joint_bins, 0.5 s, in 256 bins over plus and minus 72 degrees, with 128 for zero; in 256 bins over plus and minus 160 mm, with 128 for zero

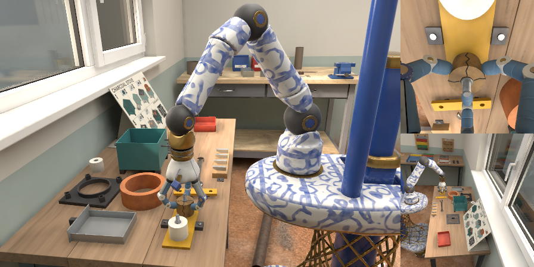R joints -14 27 24 115 -16 41 78, 400 227 37, 0 -1 -100, 87 -50 0, 45, tips 0 -31 133, 26 15 133, -26 15 133. Torso joints 515. Base. Camera 251 930 523, 13 -92 -36, -99 -13 -2

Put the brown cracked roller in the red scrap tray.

130 121 130 125 133 137 125 50 128 129 127 121 124 124 134 125 125 128 128 128 128
